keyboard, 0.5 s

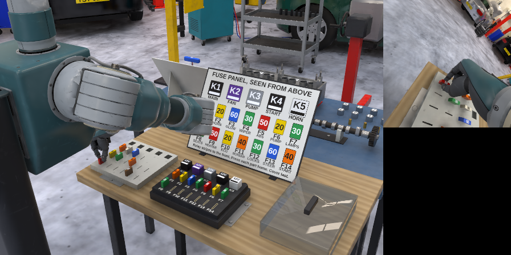R -340 713 1155, -1 100 0, -81 -1 59, 0, tips 15 37 124, 16 57 126, 7 44 71, -10 41 63, -21 40 57. Base. Camera 1610, -2 47 88, 100 4 0

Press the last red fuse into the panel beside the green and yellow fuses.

> d41 r57 s32 middle 0 0 -4 ring 0 0 -4 little 0 0 -2
